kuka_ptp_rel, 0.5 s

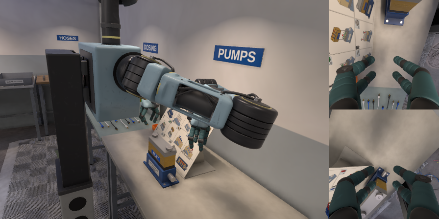R joints 65 63 -77 137 -104 92 36, 330 -186 1037, 0 0 -100, -81 -59 0, 38, tips 18 -27 131, 19 27 131, -19 26 131, -19 -26 131. L joints 96 67 -121 139 -108 72 -102, 305 213 986, 0 0 -100, -100 -8 0, 37, tips 19 27 131, 19 -27 131, -19 -26 131, -19 27 131. Torso joints 806. Base. Camera -144 -723 1410, 48 82 -32, 87 -49 5

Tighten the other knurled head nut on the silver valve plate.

END
